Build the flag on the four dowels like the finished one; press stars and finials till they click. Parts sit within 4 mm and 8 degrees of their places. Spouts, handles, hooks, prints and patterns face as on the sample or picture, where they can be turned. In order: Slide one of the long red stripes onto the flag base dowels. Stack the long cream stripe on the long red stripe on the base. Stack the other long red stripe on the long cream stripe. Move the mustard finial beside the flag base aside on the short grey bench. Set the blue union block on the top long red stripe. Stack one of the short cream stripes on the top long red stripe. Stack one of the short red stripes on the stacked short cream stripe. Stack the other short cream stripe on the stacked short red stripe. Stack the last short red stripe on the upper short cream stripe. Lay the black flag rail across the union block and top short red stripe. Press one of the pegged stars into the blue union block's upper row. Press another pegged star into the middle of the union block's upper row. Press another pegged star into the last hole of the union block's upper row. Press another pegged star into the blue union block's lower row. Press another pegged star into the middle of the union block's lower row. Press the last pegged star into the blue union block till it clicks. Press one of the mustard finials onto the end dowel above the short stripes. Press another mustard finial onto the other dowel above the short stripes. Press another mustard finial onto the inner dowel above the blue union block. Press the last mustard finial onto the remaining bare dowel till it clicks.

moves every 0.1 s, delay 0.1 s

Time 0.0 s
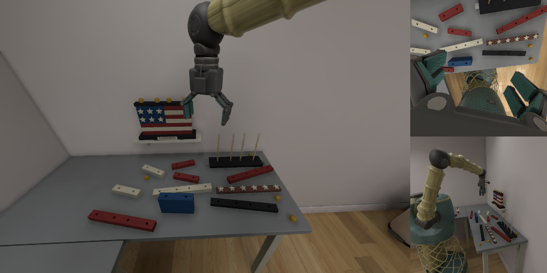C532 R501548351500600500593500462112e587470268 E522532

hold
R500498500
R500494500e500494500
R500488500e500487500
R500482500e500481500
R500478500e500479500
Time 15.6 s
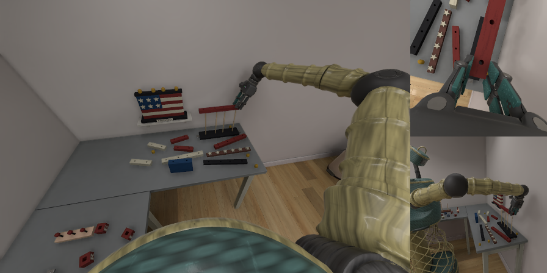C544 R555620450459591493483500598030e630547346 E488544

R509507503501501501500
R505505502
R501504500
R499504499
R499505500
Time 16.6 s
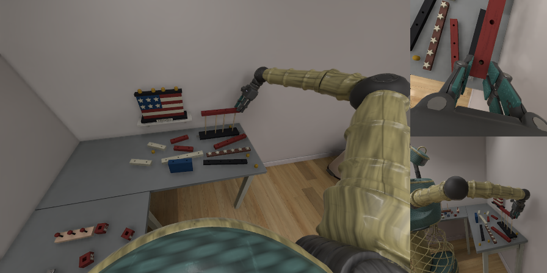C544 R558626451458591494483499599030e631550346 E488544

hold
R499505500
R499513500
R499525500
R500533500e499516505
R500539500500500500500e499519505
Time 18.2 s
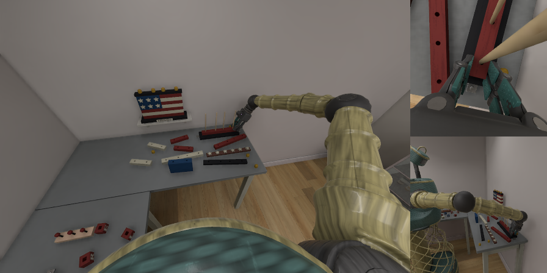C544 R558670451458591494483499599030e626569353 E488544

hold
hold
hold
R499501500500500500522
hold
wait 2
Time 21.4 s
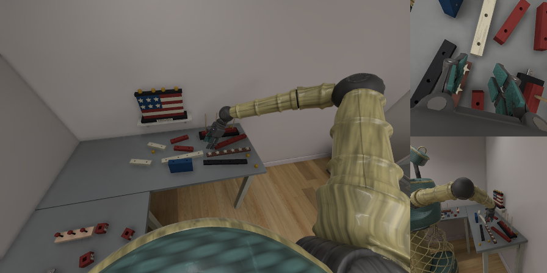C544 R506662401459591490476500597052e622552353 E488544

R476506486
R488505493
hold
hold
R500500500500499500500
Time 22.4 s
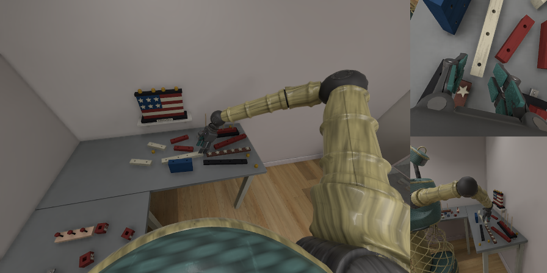C544 R495666395459591489474500597052e613551358 E488544

R500522501
R500519501
R500514500
R500507499
hold
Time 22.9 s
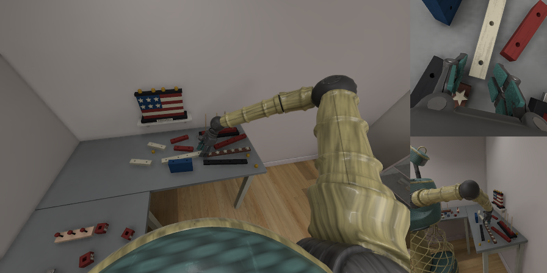C544 R495675395459591489474500597052e610556360 E488544

hold
hold
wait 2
R500500501
hold
hold
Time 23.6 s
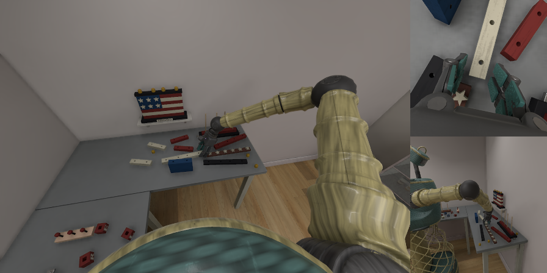C544 R495675396459591489474500597052e610556360 E488544

hold
R500500499500499500460
R500500499500499500460
R499499500500500500460
R499499500500500500460
hold
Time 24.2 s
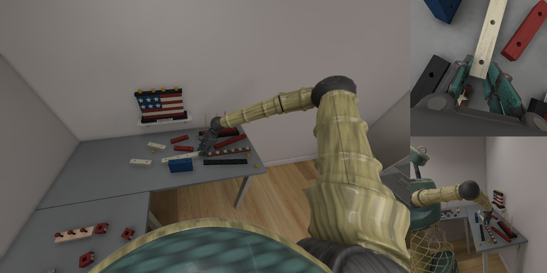C544 R495675396459591488473500596030e610556360 E488544

hold
R500495500
R500488500e505497497
R502478503e512493493
R508469507500501501500
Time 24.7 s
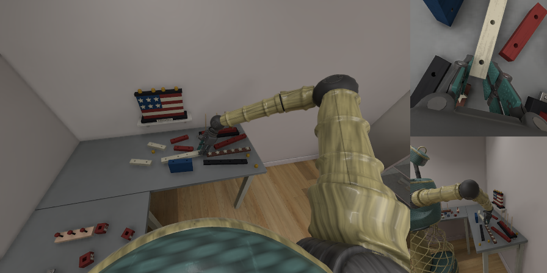C544 R495672396460591489473500596030e611556360 E488544

R516464515
R525463523500501501500
R530465528499502500500
R530466528e521496486
R530465529500501500500e519497487
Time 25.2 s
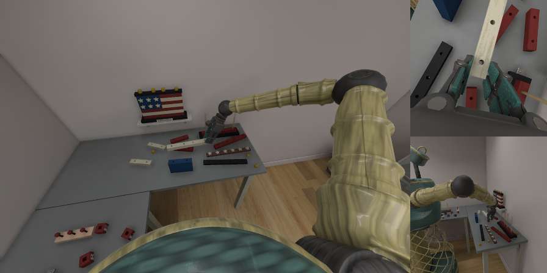C544 R507653407459591489475500597030e620550353 E488544

R531464529e517495487
R531464528500502500500e513493489
R531465529e511494490
R530465530500502500500e509495492
R531466530500502500500
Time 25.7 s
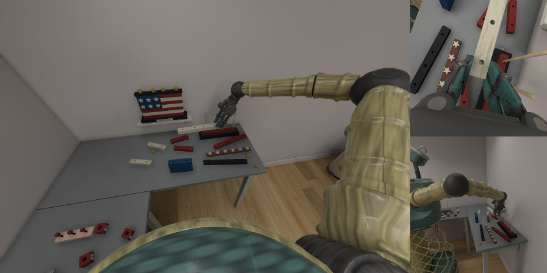C544 R524634423459591490477500597030e629547347 E488544

R532468530500502500500
R533470532
R534475533500502500500
R536483535e499504501
R535492533
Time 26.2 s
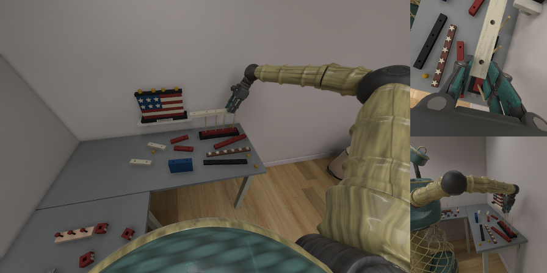C544 R543619440459591491481501598030e630544345 E488544

R530501527500501500500
R519504518501502500500
R507504507
hold
R499500500
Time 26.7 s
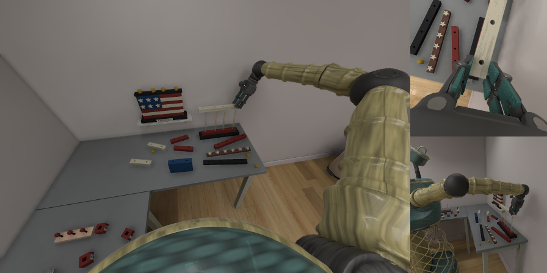C544 R554619451459591493482500598030e629547347 E488544

R499500500
hold
hold
R499498499500500501500
R500499499
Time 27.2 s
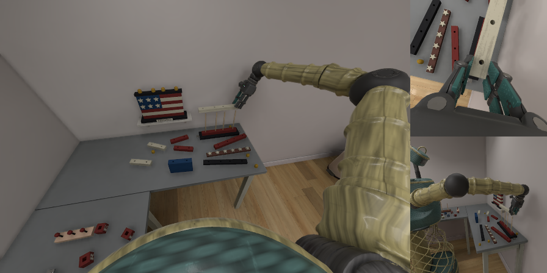C544 R554619451459591493482500598030e628547347 E488544

R504503500
R508506501
R510507501
R509506501501499501500
R505506500
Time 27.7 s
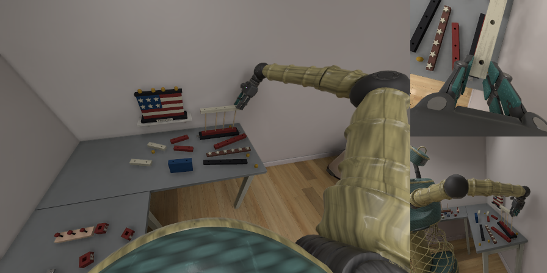C544 R558622451459591493482500598030e630548346 E488544

R501505499
R499505499
R499505500
R499505500
R499505499
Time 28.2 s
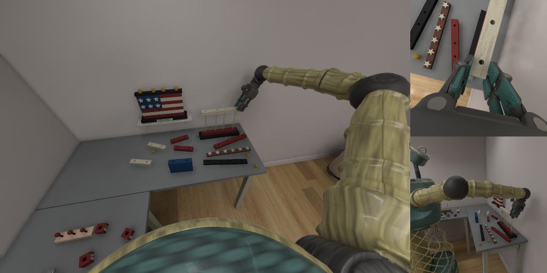C544 R559625451458591493481499598030e630550346 E488544

R499503499
hold
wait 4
R499498499
hold
hold
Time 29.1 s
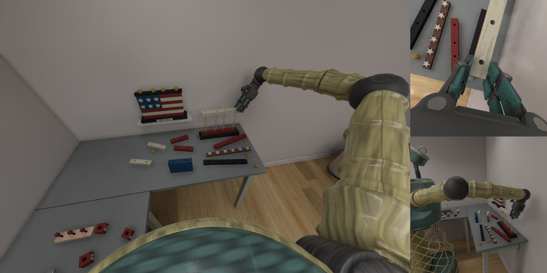C544 R558626451458591493481499598030e630550346 E488544

hold
R499506500
R499515500e500508502
R499527500e500515504
R499535500e499517505
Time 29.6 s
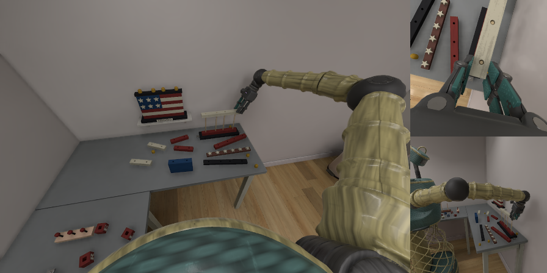C544 R558631451459591493481499598030e630552347 E488544

R500541499e498518506
R499541500e497518506
R499540500e496518506
R499539500e496517505
R500535500e496516505
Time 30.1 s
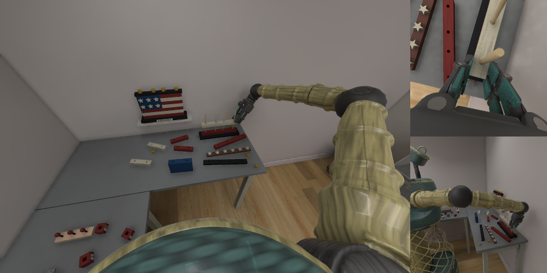C544 R558653451458591493481499598030e628561350 E488544

R500528500e496514505
R500518500e498511503
R499510500e499508502
R499504500
hold
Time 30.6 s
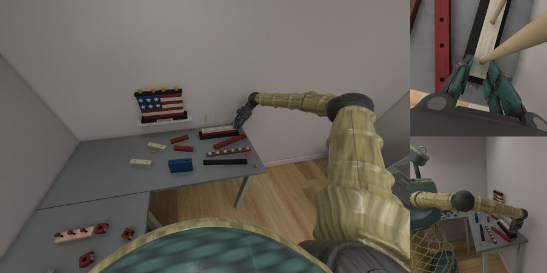C544 R558665451458591493481499598030e627568352 E488544

hold
R499501500500501500522
hold
hold
R500499499
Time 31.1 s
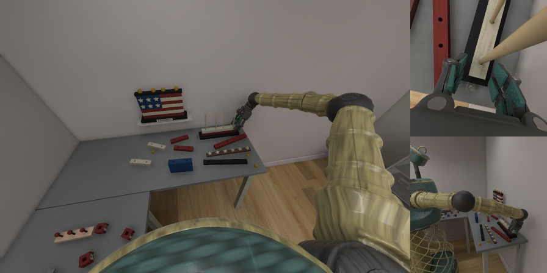C544 R558665452458591493482500598053e626568352 E488544

R501498499
R506494501
R513489502
R524483502500499500500
R531480500500497500500
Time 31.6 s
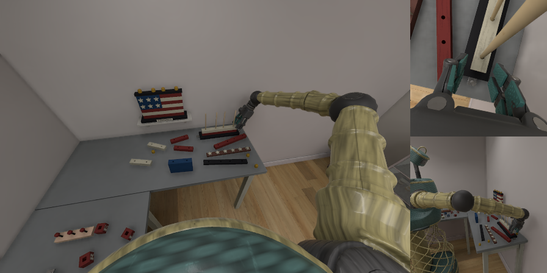C544 R562662452458591493482499598053e628567351 E488544

R528486492500494500500
R519498482500491500500
R514508474499487499500
R512512471499484500500e513506490
R508512477499486500500e509507493
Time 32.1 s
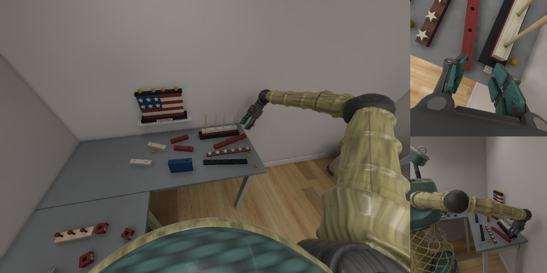C544 R575660444460591486466500594053e635565346 E488544

R505510487500491500500e503506499
R501506495e501505500
R500502499499499500500e499503501
hold
hold
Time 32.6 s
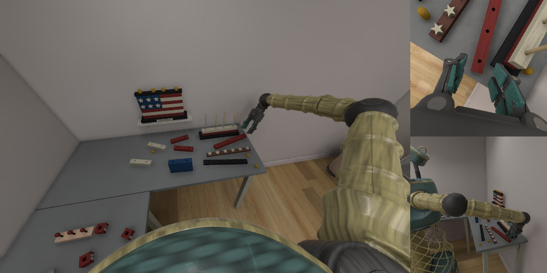C544 R577664439462590481455500589053e637568344 E488544

R499505500
R499512500
R499518500
R499521501501500500500
R499520500
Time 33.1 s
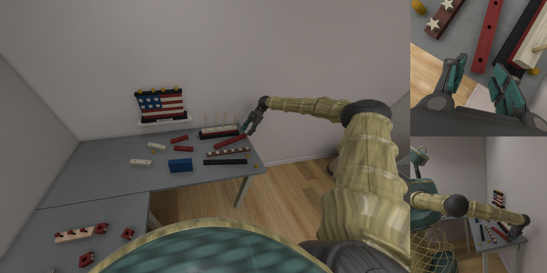C544 R577670439462590480455500589052e636570345 E488544

R499514499
R500507499
hold
R499499500
R499499500
R499499500500500500460
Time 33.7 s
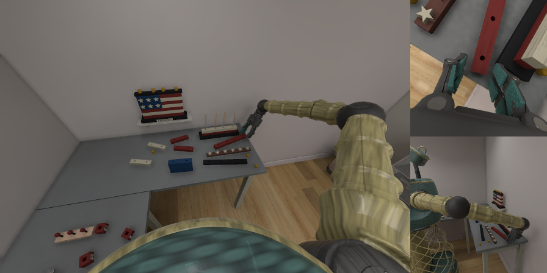C544 R577675439462590481455500589053e635573346 E488544

R500499499500500500460
R499499499500500500460
R499499500500500500466
R499498500
R500493500
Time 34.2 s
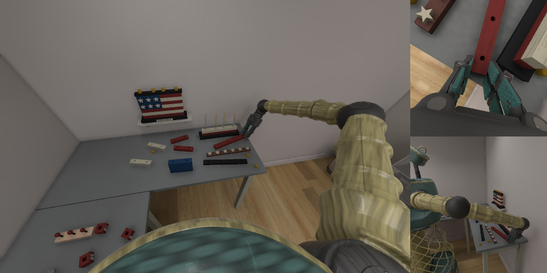C544 R577675439462590481455500589030e635573346 E488544

R499484500
R497471500500501500500
R496459501500502500500e506486495
R493451503499504500500
R491450504499506501500
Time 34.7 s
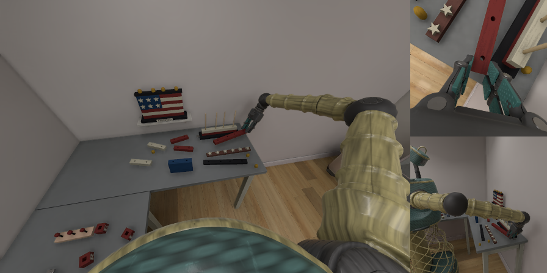C544 R576661440462591482457500590030e637568344 E488544

R491450505499506501500
R490450505499506501500
R489449505500506500500e501482496
R488450505500506500500
R486452507500507501500
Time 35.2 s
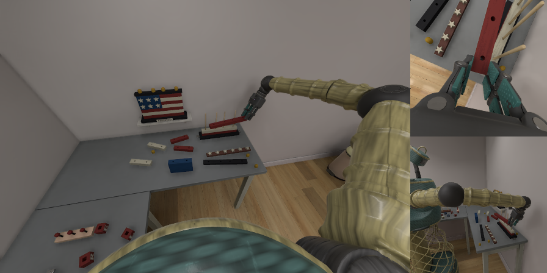C544 R571635443460591487468500595030e638557342 E488544

R483455509499507501500
R480467511499506500500
R477480512500505500500
R476494512500504501500
R479502511500504501500e488504510
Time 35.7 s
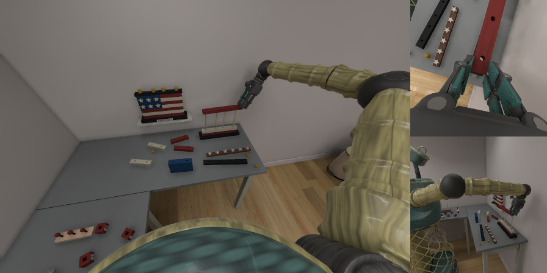C544 R561617449459591491479500598030e633548344 E488544

R488505506
hold
R499499499
hold
hold
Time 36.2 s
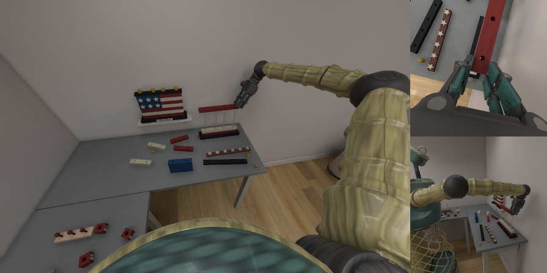C544 R556619451458591492482500598030e629548347 E488544

hold
R504502500
R508505500501500501500
R509507500
R508507500
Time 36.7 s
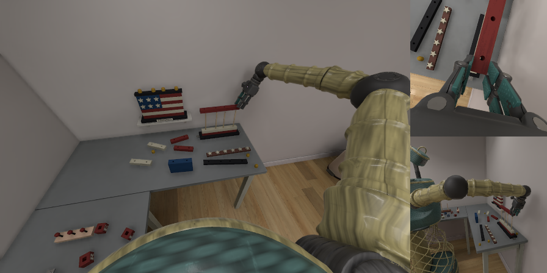C544 R559620451458590493482499598030e630549346 E488544

R504506500
R500505500
R499504500
R500504499
R500505499
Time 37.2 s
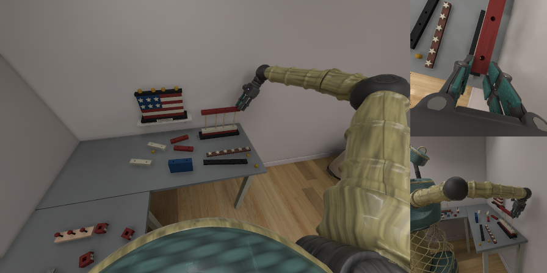C544 R560624452458590493482499598030e631551346 E488544

R499505499
R499503500
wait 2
R499498499
R499500499
R499507499
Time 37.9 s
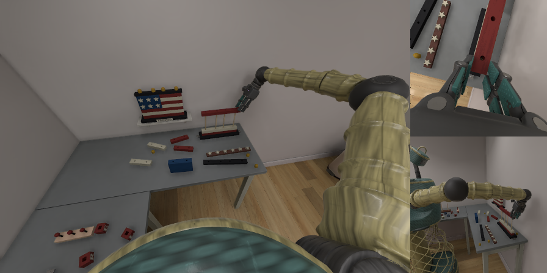C544 R560626452458590493482499598030e631551346 E488544

R499516500
R500529500
R500539500
R499544500e499522505
R499544500
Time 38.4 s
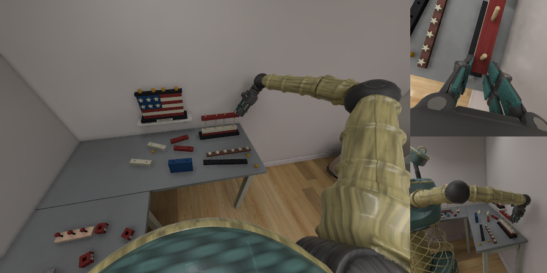C544 R560638452458590493482500598030e630556348 E488544

R500539500
R499532500
R499522500
R499513500
R500504500
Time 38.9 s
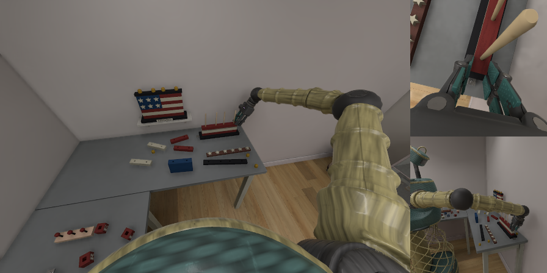C544 R560657452458590493482500598030e628565351 E488544

R500501500
hold
hold
R500500500501501499540
R500500500501501499540
R499500500500500500540
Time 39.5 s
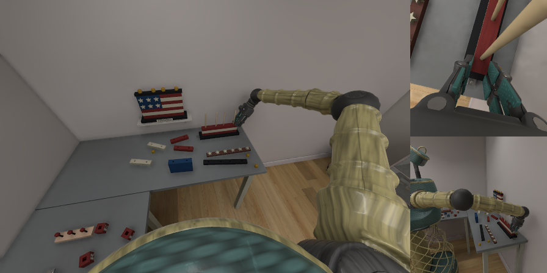C544 R560659452458590493482499598030e628565351 E488544

R499500500500500500540
R499499500500500500529
R500499499
hold
hold
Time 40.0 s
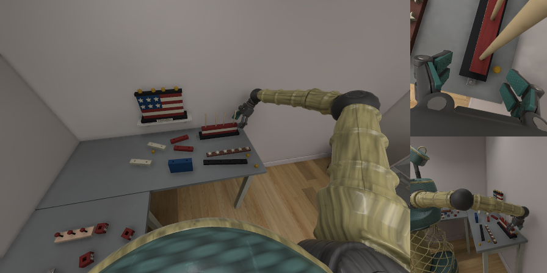C544 R560659452458590493482499598098e628565351 E488544

R503498500
R510495502
R519492503500501500500
R525489504500502500500e510501493
R523487504500506499500
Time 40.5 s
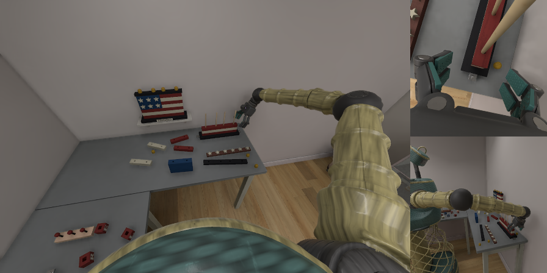C544 R565658453458590493483499598098e630565350 E488544

R513486502499510498500
R503486501498514498500
R499487501498517497500
R500488502498519497500
R502491503498519497500
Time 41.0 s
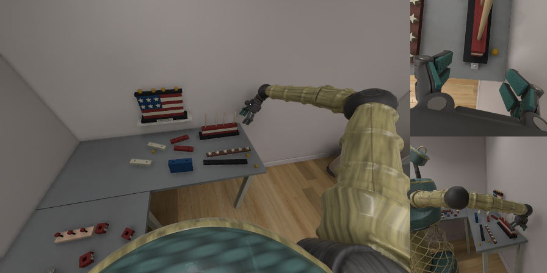C544 R571652454459591499500501600098e634561346 E488544

R502495504498518497500
R502499506498518497500
R503503507498519497500e497494501
R503505508498519497500e495495503
R504508509498519497500e492495505
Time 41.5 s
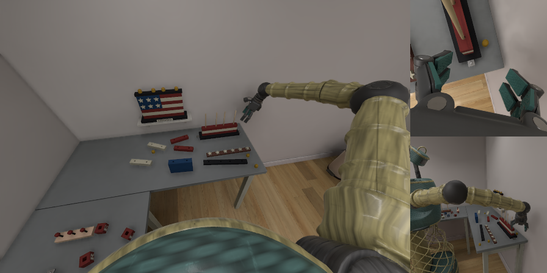C544 R573649457466593509535504594098e633555345 E488544

R505509510499518497500e491495506
R505511510498519497500e489495507
R505510510498519497500e487494508
R505510510498518497500e486496509
R505511510498518496500e484495509
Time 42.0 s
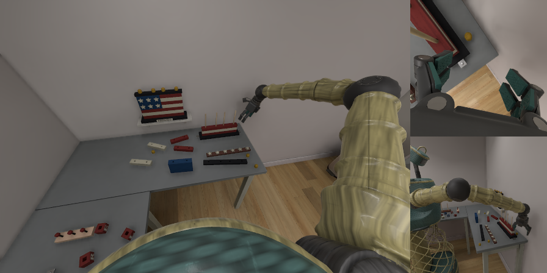C544 R576655463476596516569505572098e628552349 E488544

R504511509499519496500e484496510
R504512508499519497500e485497509
R504513507498519497500
R503515506498519497500
R500516503498517497500
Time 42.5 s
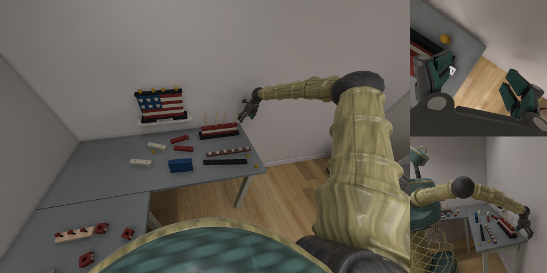C544 R579661467486597519588504547098e619550354 E488544

R496516501499515497500
R487514500499512497500
R473511500499508498500
R467507501500504499500e478500510
R472504501
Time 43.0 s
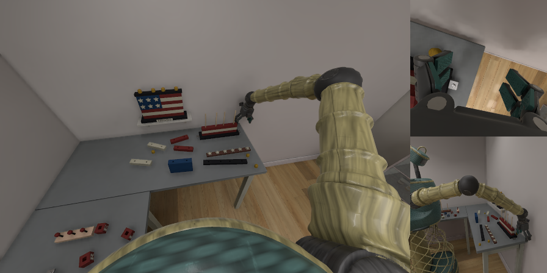C544 R573670469496598518598500519098e607550360 E488544

R484501500500501500500
R493499500
hold
hold
hold
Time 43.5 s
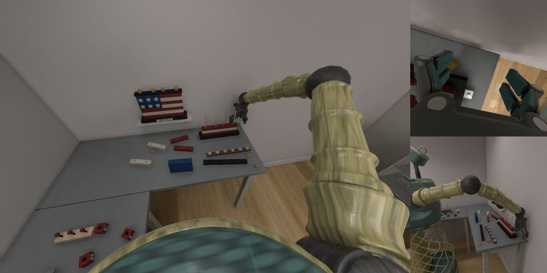C544 R565671469497598519598500517098e602550362 E488544

R493500500
R486502500
R484507501
R486511501
R492514501
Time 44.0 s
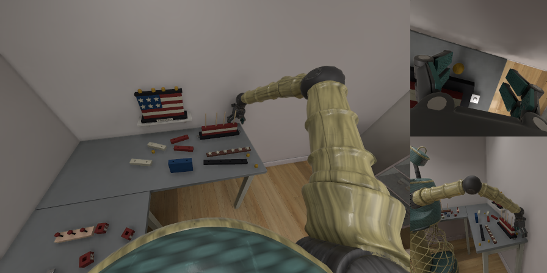C544 R560673470497598519598500517098e599550364 E488544

R498514500
R500508500
hold
hold
hold
